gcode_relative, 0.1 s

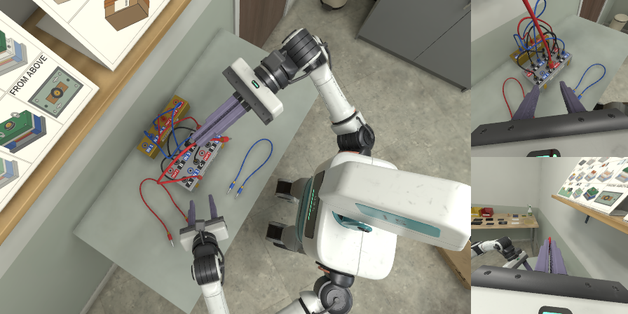R 480 -40 589, 59 76 -28, 79 -62 0, 5. L 492 78 238, 32 -60 -74, -86 -52 4, 53. Base. Camera 371 91 1085, 6 -22 -97, -97 -24 0

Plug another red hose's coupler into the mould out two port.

T1 G91 G1 X0.0 Y0.0 Z0.0 A0.0 B0.0 C0.0 S0.3
